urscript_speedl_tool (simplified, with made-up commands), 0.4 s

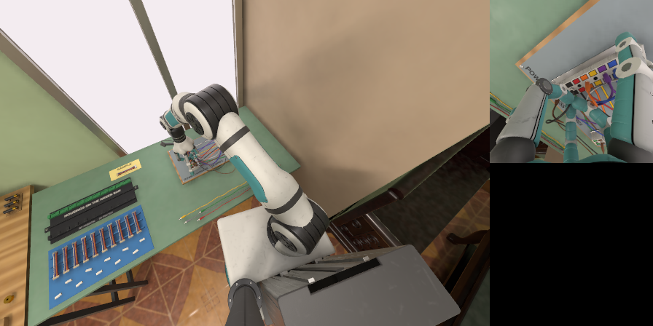R -290 768 499, 8 99 -11, 82 0 57, 2, tips 0 -7 132, 97 -32 141, 6 6 131, -7 8 134, -97 -32 141. Base. Camera 832, 0 85 52, 100 0 0

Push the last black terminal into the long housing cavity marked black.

speedl(in_tool([0.000, 0.000, 0.010, 0.00, 0.00, 0.00]), a=5)
rq_move(255)
set_thumb([0.000, 0.005, -0.004])
set_index([0.008, -0.003, -0.004])
set_middle([-0.002, -0.005, -0.004])
set_ring([0.004, -0.005, -0.004])
set_little([-0.008, -0.002, -0.004])
set_base([0.000, 0.000, 0.000])
